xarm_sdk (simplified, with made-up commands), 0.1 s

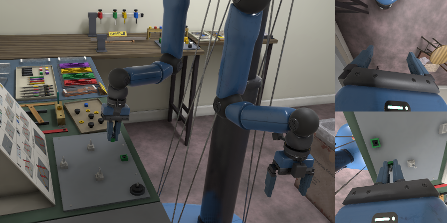R 388 -60 873, 13 9 -99, 98 -16 11, 15. L 80 498 938, 0 0 -100, -94 34 0, 94. Base. Camera 835 1076 1604, -46 -77 -45, -88 48 7
right.set_servo_cartesian([388.0, -59.8, 873.2, 173.5, -6.0, 81.2])
right.set_gripper_position(132)
left.set_servo_cartesian([80.1, 498.3, 938.1, 179.9, 0.0, -110.1])
left.set_gripper_position(850)
base.move(0.0, 0.0, 0.0)

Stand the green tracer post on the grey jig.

right.set_servo_cartesian([372.8, -18.5, 869.3, 172.8, -7.2, 81.3])
right.set_gripper_position(88)
left.set_servo_cartesian([80.3, 498.3, 938.1, 180.0, 0.0, -110.1])
base.move(0.0, -0.1, 0.0)
